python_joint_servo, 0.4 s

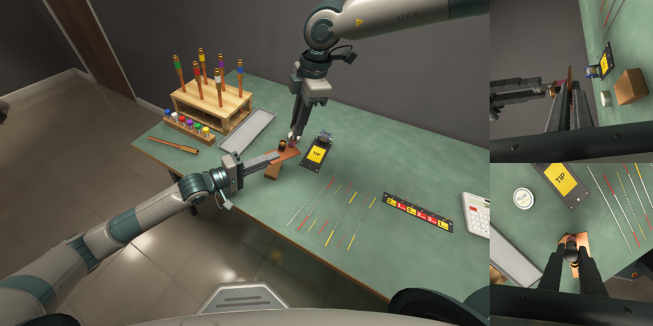R joints 122 34 -123 110 -68 69 150, 562 -183 192, -1 1 -100, -100 -7 1, 23. L joints 29 28 -59 120 -145 18 -84, 520 -120 114, 39 -92 -1, -1 1 -100, 6. Torso joints 641. Camera 131 -5 580, 62 -4 -78, -6 -100 0
right.servo_j([2.136, 0.600, -2.151, 1.918, -1.182, 1.208, 2.610])
right.gripper.move(0.023)
left.servo_j([0.511, 0.491, -1.033, 2.091, -2.537, 0.308, -1.458])
left.gripper.move(0.006)
torso.move(0.641)

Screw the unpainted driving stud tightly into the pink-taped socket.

right.servo_j([2.157, 0.591, -2.182, 1.918, -1.166, 1.184, 2.819])
right.gripper.move(0.038)
left.servo_j([0.511, 0.492, -1.035, 2.089, -2.536, 0.294, -1.461])
left.gripper.move(0.000)
